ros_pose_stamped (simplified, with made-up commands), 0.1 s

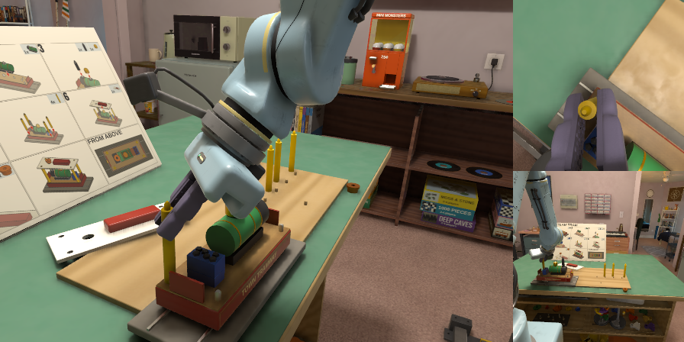R 541 96 119, 44 45 -77, 72 -69 1, 10. Camera 326 352 295, 40 -84 -36, -89 -45 4
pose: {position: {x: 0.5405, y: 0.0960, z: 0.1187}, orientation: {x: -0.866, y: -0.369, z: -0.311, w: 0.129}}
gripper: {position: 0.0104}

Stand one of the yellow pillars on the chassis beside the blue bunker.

pose: {position: {x: 0.5415, y: 0.0959, z: 0.1178}, orientation: {x: -0.867, y: -0.370, z: -0.308, w: 0.126}}
gripper: {position: 0.0205}
